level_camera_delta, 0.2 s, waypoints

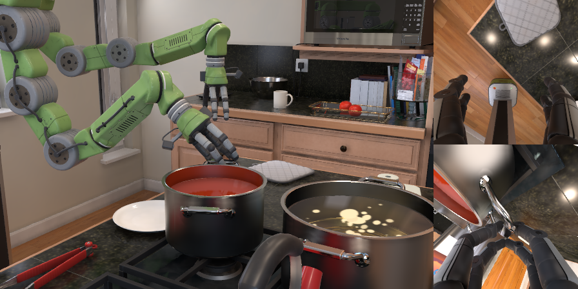R 26 317 1082, 69 64 -34, -6 52 85, 0, tips 18 -9 145, 18 3 144, -18 4 146, -18 -6 146. L -5 292 1551, 0 100 0, 23 0 -97, 126, tips 18 74 147, 18 -74 147, -18 -74 147, -18 74 147. Camera 484, 0 25 97, 100 0 0

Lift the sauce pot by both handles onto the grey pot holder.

R499496500500500500500t500510494i500486490m500482487r500519488 L499499500499497499493t500492500i500508500m500508500r500491500
